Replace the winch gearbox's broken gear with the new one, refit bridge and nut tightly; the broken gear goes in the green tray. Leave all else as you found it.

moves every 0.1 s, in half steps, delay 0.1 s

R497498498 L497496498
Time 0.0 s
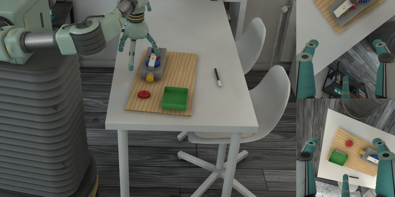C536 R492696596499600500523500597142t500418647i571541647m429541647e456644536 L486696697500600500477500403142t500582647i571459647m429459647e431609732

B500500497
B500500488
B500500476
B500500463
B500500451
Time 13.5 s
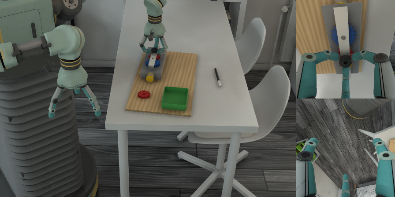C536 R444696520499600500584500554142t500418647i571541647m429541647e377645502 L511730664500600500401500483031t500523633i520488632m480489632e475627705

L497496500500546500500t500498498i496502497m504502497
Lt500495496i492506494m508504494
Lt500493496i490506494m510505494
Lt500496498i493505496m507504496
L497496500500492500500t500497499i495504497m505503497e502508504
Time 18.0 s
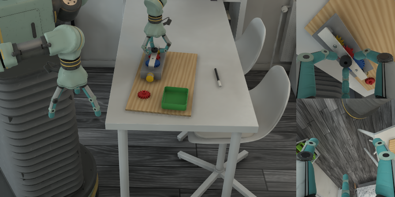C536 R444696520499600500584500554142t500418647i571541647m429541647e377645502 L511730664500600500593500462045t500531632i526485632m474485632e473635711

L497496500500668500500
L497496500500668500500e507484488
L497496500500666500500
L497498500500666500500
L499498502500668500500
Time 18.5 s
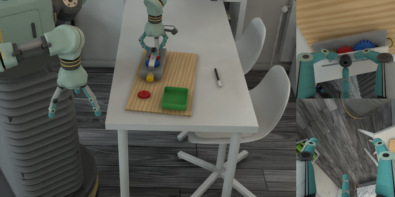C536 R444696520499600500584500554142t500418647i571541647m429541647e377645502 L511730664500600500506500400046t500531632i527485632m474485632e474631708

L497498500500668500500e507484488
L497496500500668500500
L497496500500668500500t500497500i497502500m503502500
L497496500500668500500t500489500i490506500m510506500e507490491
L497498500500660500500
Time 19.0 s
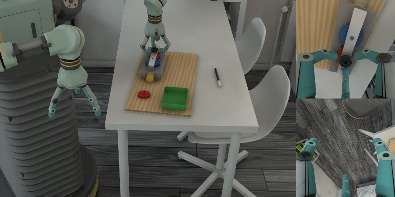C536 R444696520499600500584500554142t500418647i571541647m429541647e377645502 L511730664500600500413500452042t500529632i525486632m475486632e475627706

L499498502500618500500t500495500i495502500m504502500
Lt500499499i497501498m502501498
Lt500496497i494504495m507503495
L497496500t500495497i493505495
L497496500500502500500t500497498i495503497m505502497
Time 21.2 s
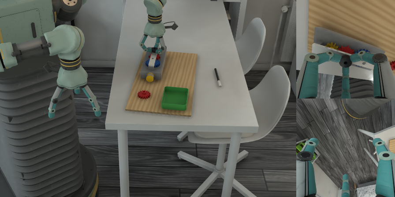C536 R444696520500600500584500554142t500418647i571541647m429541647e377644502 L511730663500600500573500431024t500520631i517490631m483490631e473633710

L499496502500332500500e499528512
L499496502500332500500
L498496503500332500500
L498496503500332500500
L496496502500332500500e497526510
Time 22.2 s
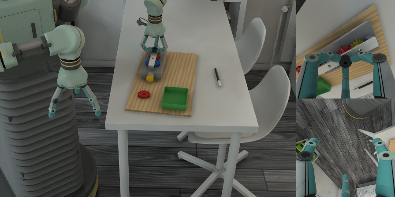C536 R444696520499600500584500554142t500418647i571541647m429541647e377645502 L512730664500600500508500600024t500520631i517490631m483490631e471642714

L496496502500382500500t500499499i497501499m502502499
L494494501500440500500t500501500i501500500m499500500
L494494501500522500500t500502500i502499500m498499500
L497496500500590500500t500504500i503499500m498498500e505486494
L497496500500638500500t500505500i503498500m497498500
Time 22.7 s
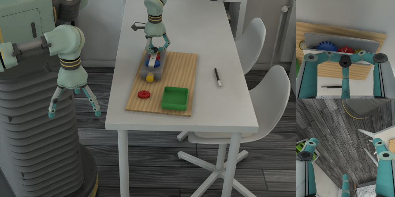C536 R444696520499600500584500554142t500418647i571541647m429541647e377644502 L511729664500600500458500591028t500521631i519489632m480489632e470646716

L498498499500660500500t500508501i508496500m493495500
L497496500500666500500i506497501m494496501
L497498500500666500500e510476487
L497496500500666500500t500502501
L497498500500668500500
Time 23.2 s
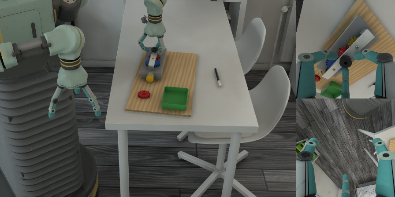C536 R444696520499600500584500554142t500418647i571541647m429541647e377645502 L511729664500600500557500582044t500530632i526485632m474485632e471640714

L497498500500668500500
L497496500500668500500e508480486
L498496499500668500500
L497496500500668500500
L499496502500668500500
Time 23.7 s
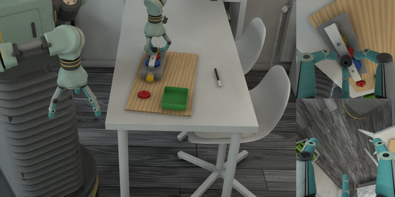C536 R444696520499600500584500554142t500418647i571541647m429541647e377644502 L511729664500600500599500484045t500531633i526485632m474484632e472636711

L499496502500666500500i501499500e507482488
L497498500500666500500
L497498500500668500500
L497498500500668500500
L497496500500668500500e507484488
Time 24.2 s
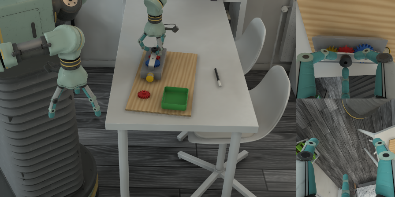C536 R444696520499600500584500554142t500418647i571541647m429541647e377644502 L511730664500600500528500404046t500531633i527484633m474484632e473631709

L497496500500668500500
L497496500500668500500
L497498500500668500500e507488488
L499498502500666500500t500497500i497502500m503502500
L499498502500666500500t500490500i490506500m510506500
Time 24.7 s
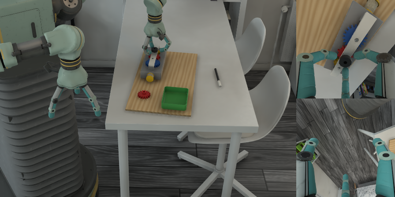C536 R444696520499600500584500554142t500418647i571541647m429541647e377645502 L511729664500600500418500442045t500530633i526484633m474485632e474627706

L499496502500658500500t500489500i490506500e506492489
L497496500500618500500t500495500i495503500m504503500
L497496500500570500500t500498498i497502498m502502498
Lt500496496i494504495m506503495
Lt500495497i493504495m507503495
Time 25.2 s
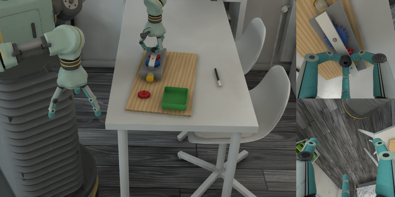C536 R444696520499600500584500554142t500418647i571541647m429541647e377645502 L511729664500600500401500511026t500521632i518489632m482490632e475626705

Li494504496
Lt500495498i493504496m508503496
L497496500500472500500m508503497
L497496500500424500500
L497498500500378500500
L497498500500348500500m507504496e501516508
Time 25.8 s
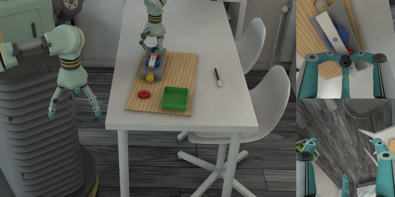C536 R444696520500600500584500554142t500418647i571541647m429541647e377645502 L511730664500600500400500501024t500520631i518490632m483490631e475626705

L497498500500338500500
L497498500500334500500t500494497i491504495m508505495
L499498502500334500500t500493497i490505494m509506494e500522513
L499498502500332500500t500492496i489506493m510506493
L499496502501332498500
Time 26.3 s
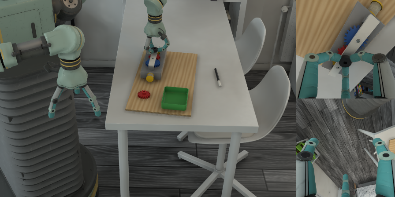C536 R444696520499600500584500554142t500418647i571541647m429541647e377644502 L511730664500600500459500409023t500520631i518490631m484491631e474629707

L499496502501332498500e499522512
L499496502501332498500i489505494
L499496502500332500500
L499496502500332500500
L498496503500332500500e497524513
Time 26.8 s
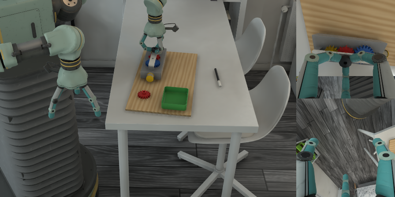C536 R444696520499600500584500554142t500418647i571541647m429541647e377645502 L511730663500600500555500417023t500520631i517490631m483491631e473632709

L498496503500332500500
L496496502500332500500
L496496502500332500500e497530513
L496496502500332500500
L496496502500332500500
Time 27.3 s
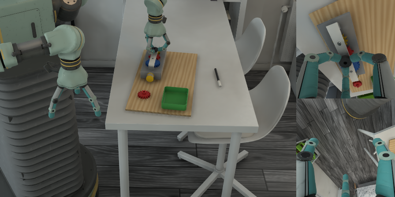C536 R444696520499600500584500554142t500418647i571541647m429541647e377644502 L512729663500600500599500514023t500520631i517490631m483491631e472636712

L496496502500332500500
L496496502500332500500e498528509
L494496501500332500500
L494496501500332500500
L496496499500334500500e499536512
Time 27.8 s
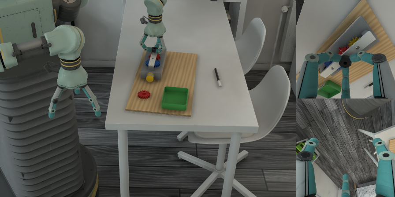C536 R444696520499600500584500554142t500418647i571541647m429541647e377645502 L512729664500600500530500595023t500519631i517490631m483491631e471642714

L496496499500360500500t500497498i495503497m506503497
L497496500498408499500t500501500i500501500m501500500
L497496500498480499500t500502500i501499500m499499500
L497496500500558500500t500502500i502499500m498499500
L497496500500618500500t500503500i503498500m497499500
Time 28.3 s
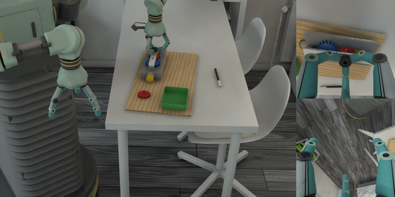C536 R444696520500600500584500554142t500418647i571541647m429541647e377644501 L512729664500600500451500587026t500521632i519490632m482490632e470646716

L497496500500652500500t500508500i507496500m493496500e508472486
L498496499500664500500t500508500i507496500m492494500
L497498500501666498500t500506501m494496501
L497496500501666498500i503499501e508474486
L497498500500666500500
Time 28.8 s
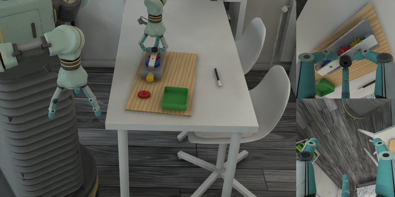C536 R444696520499600500584500554142t500418647i571541647m429541647e377645502 L511729664500600500538500592044t500530632i526485632m474485632e471641714

L497496500500668500500
L497496500500668500500e508478486
L499496502500668500500
L497496500500668500500
L499498502500668500500e510484487
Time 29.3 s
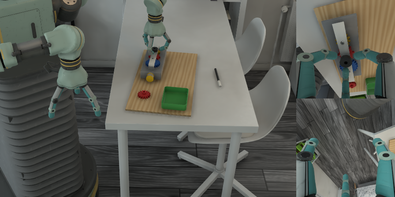C536 R444696520499600500584500554142t500418647i571541647m429541647e377645502 L511729664500600500600500506046t500531633i527485633m473484633e472636711

L497498500500666500500
L497498500500666500500
L497498500500666500500
L497496500500668500500e507482488
L497496500500668500500
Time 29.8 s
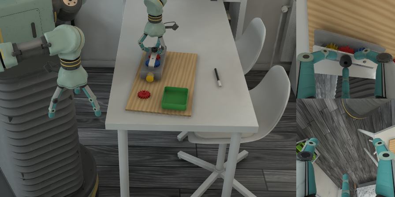C536 R444696520499600500584500554142t500418647i571541647m429541647e377644502 L511729664500600500549500413046t500531633i527485633m473484633e473632709

L497496500500668500500
L497498500500668500500
L497498500500668500500e507488488
L499496502500668500500
L499496502500668500500t500493500i492504500m508504500
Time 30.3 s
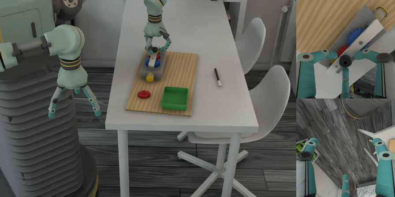C536 R444696520499600500584500554142t500418647i571541647m429541647e377644502 L511729664500600500442500418046t500531633i527485633m473484633e474628706

L499496502500666500500t500490500i489506500m511506500
L497498500500640500500t500488500i489506500m511506500e506494492
L497498500500592500500t500498499i498501498m502501498
L497498500500546500500t500497498i496503496m504502496
Lt500496496i493505494m507504494
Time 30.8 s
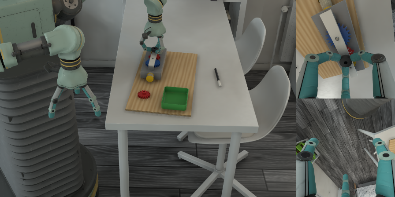C536 R444696520499600500584500554142t500418647i571541647m429541647e377644502 L512729664500600500400500506026t500521633i518489633m482490633e475626705

Lm506504496
Lt500494498i492506496m507504497
L496494502500492500500
L496496502500450500500i493505496
L496498502500402500500t500495497
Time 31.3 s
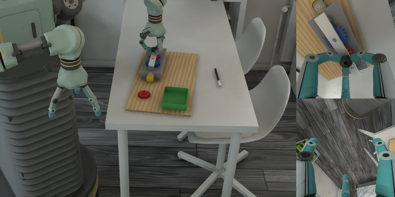C536 R444696520499600500584500554142t500418647i571541647m429541647e377644502 L512729664500600500401500512024t500520632i517489632m483490631e475626705

L497498500500360500500i493506495e501514508
L497498500500342500500
L497498500498334499500t500495497i492505495m506505496
L497496500498334499500t500494496i490505494m507506495e499522512
L497496500500332500500t500492495i489506493m508506494
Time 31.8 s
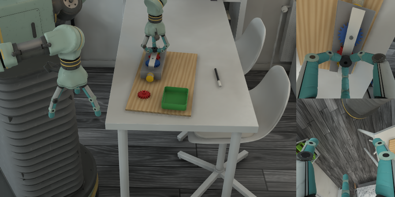C536 R444696520499600500584500554142t500418647i571541647m429541647e377644502 L512729664500600500423500436024t500520632i518490632m484489631e474627706

L497496500500332500500m508507494
L497496500500332500500i489507493
L497496500501332498500e499522512
L497496500500332500500
L497496500500332500500
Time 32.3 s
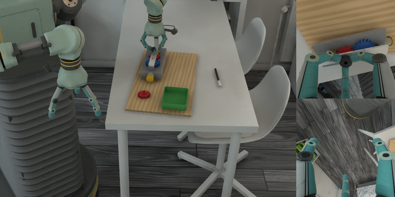C536 R444696520499600500584500554142t500418647i571541647m429541647e377644502 L511729664500600500525500403023t500520631i517490632m484490631e473631708

L497496500500332500500
L497496500500334500500e499524512
L497496500501334498500
L499496502501334498500
L499496502500332500500e499528512
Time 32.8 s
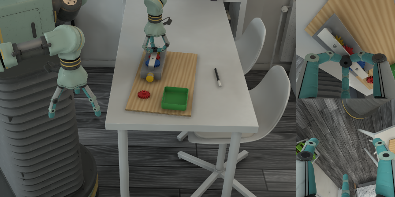C536 R444696520499600500584500554142t500418647i571541647m429541647e377644502 L511729664500600500598500480023t500520631i517490632m484490631e472635711

L499496502500332500500
L499496502498332499500
L499496502500332500500e497528510
L499496502500332500500
L497496500500332500500
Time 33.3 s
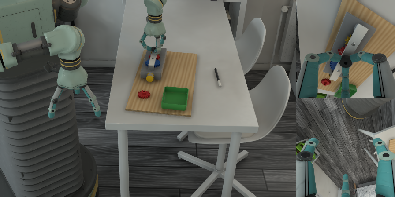C536 R444696520499600500584500554142t500418647i571541647m429541647e377644502 L511729663500600500561500579023t500520631i517490632m484490631e471640713

L497496500500332500500e499534512
L497496500500342500500
L497494500500382500500
L496490502
L496490502500472500500
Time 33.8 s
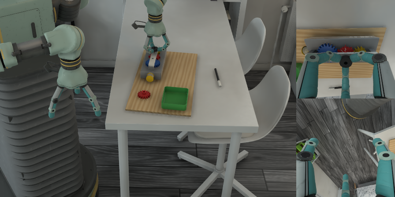C536 R444696520500600500584500554142t500418647i571541647m429541647e377644502 L512729664500600500459500591023t500520631i517490632m484490631e470645716

Lt500493496i491506494m507505496
Lt500495497i493505496m505504497
Lt500494496i492505495m506505496
Lt500493496i491506494m508506495
Lt500492495i490507493m509507494
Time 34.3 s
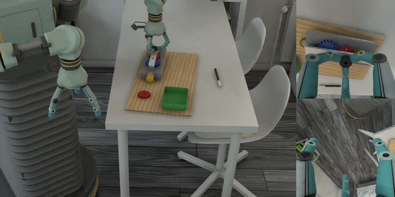C536 R444696520499600500584500554142t500418647i571541647m429541647e377644502 L511728664500600500448500586023t500520631i517490632m483490631e470646716

L497492500
L497486500
L506476505500516500500
L524468511500546500500t500495497i494505496m505504497
L545468517500580500500
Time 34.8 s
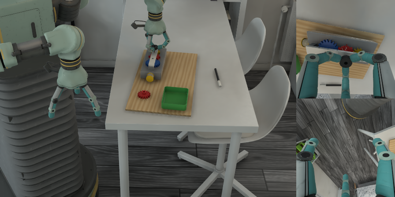C536 R444696520500600500584500554142t500418647i571541647m429541647e377644502 L512726664500600500451500587023t500520631i517490631m483490631e470645716

L563476524500610500500e522484482
L571486526500626500500t500494497i493505496m506504497e529492479
L575492528498636499500t500493496i492506495m507505496
L575494531500638497500t500492495i491506494m509506495
L575496531500640497500t500491495i490507494
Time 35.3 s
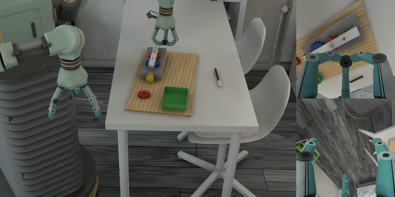C536 R444696520499600500584500554142t500418647i571541647m429541647e377644502 L524723668499600500523500597023t500520631i517490631m483490631e473642713

L576496529501640498500
L578496531501640498500e543506468
L578506531501638498500e546518467
L576522529500638500500e549532467
L567552528501624498500
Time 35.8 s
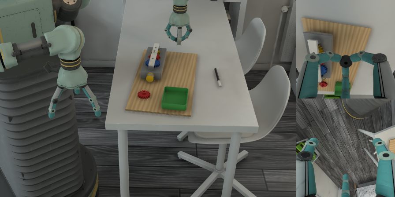C536 R444696520500600500584500554142t500418647i571541647m429541647e377645502 L540723674500600500592500540023t500520631i517490632m483490631e480641707

L554588522501600498500
L534610514501568498500
L518610509501538498500
L505588504
L499560502
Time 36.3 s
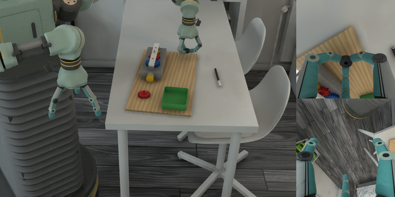C536 R444696520499600500584500554142t500418647i571541647m429541647e377645502 L549741678500600500599500485023t500520631i517490632m483490631e489650701

L497534500t500494497i494505496m505504497
L497516500498500499500
hold
hold
hold
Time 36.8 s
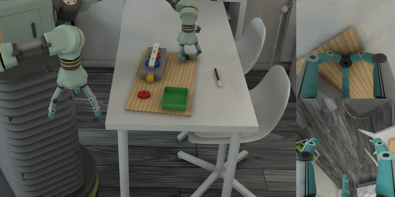C536 R444696520500600500584500554142t500418647i571541647m429541647e377645501 L549748678500600500599500484024t500520631i517490632m483490632e491653700

hold
Lt500497498i497503498m503502498
Lt500500499i499500500m501500500
Lt500502500i501499500m499499500
Lt500503500i502499500m498499500
Lt500503500i503498500m496498500
Lt500507500i507496500m492496500
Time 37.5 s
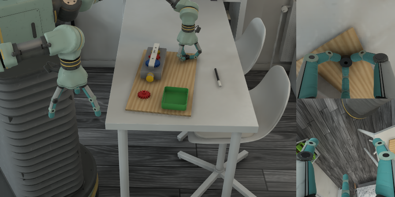C536 R444696520499600500584500554142t500418647i571541647m429541647e377645501 L549748678500600500599500484028t500523632i519489632m482489632e491653700

hold
Lt500504500
Lt500502501
hold
L497490500m500500501
L497480500
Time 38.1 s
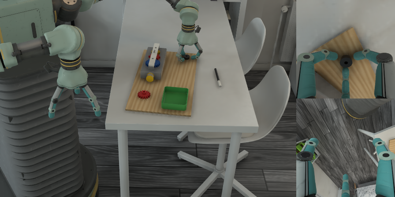C536 R444696520499600500584500554142t500418647i571541647m429541647e377645502 L549748678500600500599500484044t500530632i526485632m474485632e491653700

L497456500
L496426499
L484398495e474464520
L466382488e463454527
L437388476t500501500i502499500m498499500e451448533
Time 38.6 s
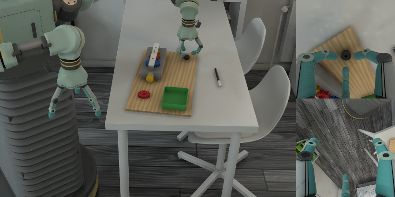C536 R444696520499600500584500554142t500418647i571541647m429541647e377645501 L549739678500600500599500484044t500530633i526485632m474485633e489649702

L409410464e444448535
L386440454e443454534
L371468447e444464532
L367486446e448472530
L364498446e459484523
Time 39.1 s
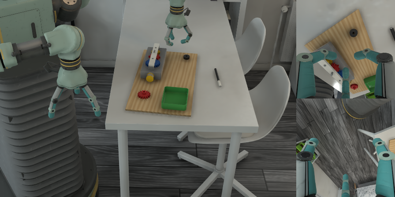C536 R444696520499600500584500554142t500418647i571541647m429541647e377645502 L530723670501600500599499484047t500531633i527484632m472484633e475638710

L379504453
L401510460
L434510474
L463506486
hold
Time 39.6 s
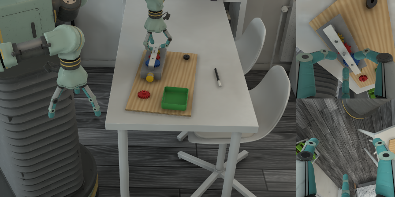C536 R444696520500600500584500554142t500418647i571541647m429541647e377644502 L511724662501600500599499484047t500531633i527484632m472484633e470637713

hold
hold
hold
L498514499
L500528497502502501500
L500538497
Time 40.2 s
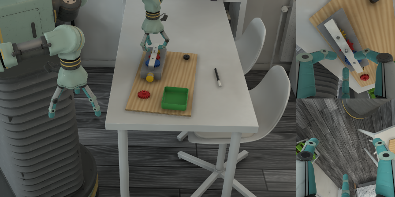C536 R444696520499600500584500554142t500418647i571541647m429541647e377644502 L509725661500600500599500484047t500531633i527484632m472484633e470637713

L498536499
L497530500500500500500
L497524500
L497516500
hold
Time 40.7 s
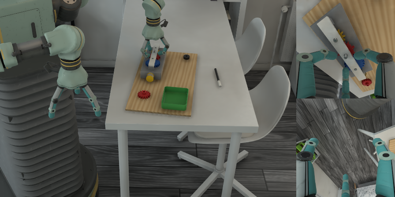C536 R444696520499600500584500554142t500418647i571541647m429541647e377644502 L509732661500600500599500483047t500531633i527484632m472484633e474639712

hold
Lt500497500i497502500m503502499
Lt500489500i490506500m510505499
Lt500490500m511506500
Lt500499500i498501500m502501500
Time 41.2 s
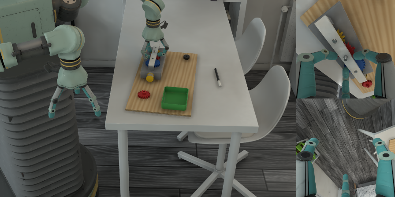C536 R444696520499600500584500554142t500418647i571541647m429541647e377644502 L509733661500600500599500483040t500527633i524486632m475486632e474640712

Lt500499498i500501498m500501498
Lt500497497i498502497m501502497
hold
Lt500495499i497503499m503503499
Lt500495499
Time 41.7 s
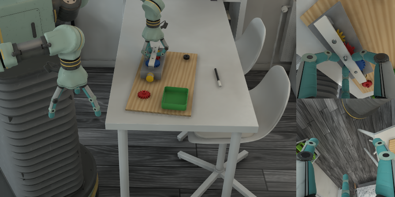C536 R444696520499600500584500554142t500418647i571541647m429541647e377644502 L509733661500600500599500483032t500524632i520488631m480488631e474640712

Lt500495498
hold
hold
L497486500
L497474500
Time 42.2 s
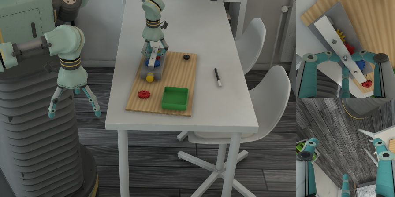C536 R444696520499600500584500554142t500418647i571541647m429541647e377644502 L509733661500600500599500483030t500524633i519488632m481488632e474640712

L497462500
L501458498
L521456486
L548456469e535510479
L586466446e569530458
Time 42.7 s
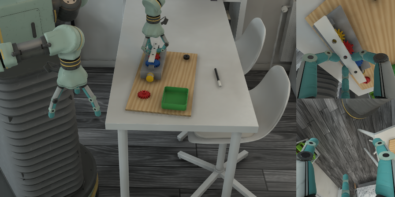C536 R444696520500600500584500554142t500418647i571541647m429541647e377644502 L510728661500600500599500483030t500524632i519488632m481488632e473638712

L613478428
L628502418
L627528417
L606570431
L578604447
